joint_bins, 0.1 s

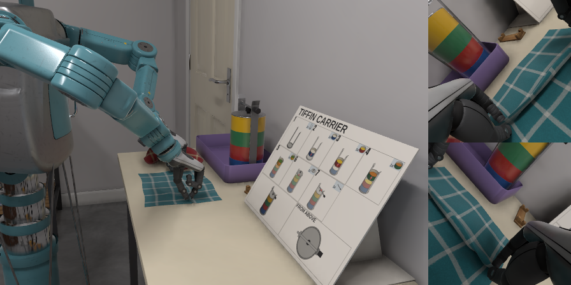R joints 85 44 -116 105 28 -42 78, 493 -176 800, -1 0 -100, 95 32 -1, 0, tips 16 41 122, 16 55 123, 7 45 63. L joints 86 16 -120 104 31 -71 111, 461 42 802, -1 1 -100, -100 2 1, 0, tips 16 -41 122, 17 -55 123, 7 -45 63. Torso joints 309. Base. Camera 436 -1185 1232, 12 96 -27, 99 -12 2

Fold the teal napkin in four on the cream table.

138 130 125 134 136 126 126 0 128 128 128 128 128 128 128 128 128 134 130 131 134 134 125 126 0 128 128 128 128 128 128 128 128 128 128 128 128 128
